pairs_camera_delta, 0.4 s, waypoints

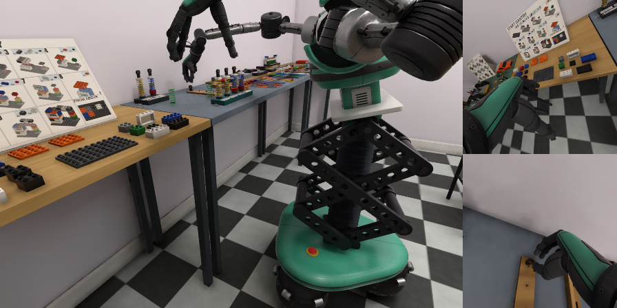R -213 -382 1293, 4 91 41, -63 -30 72, 14, tips 15 32 124, 24 61 125, 6 61 125, -10 41 66, -22 39 60. L -55 -210 522, 4 91 42, 99 1 -12, 96, tips 15 12 123, 21 -106 124, 4 -106 125, -13 -107 122, -28 -104 102. Base. Camera 1042, -3 -91 -41

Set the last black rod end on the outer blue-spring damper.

R: position x=-1 y=+22 z=+9 rotation rx=+0.1 ry=+0.0 rz=+0.2 grip=+1 thumb thumb_x=+0 thumb_y=+1 thumb_z=+0 index index_x=+0 index_y=-1 index_z=+0 middle middle_x=+0 middle_y=-2 middle_z=+0 ring ring_x=+0 ring_y=+0 ring_z=+0 little little_x=+0 little_y=-1 little_z=+0 | L: position x=+0 y=+0 z=+0 | base forward=+0 left=+0 turn_left=+0.0
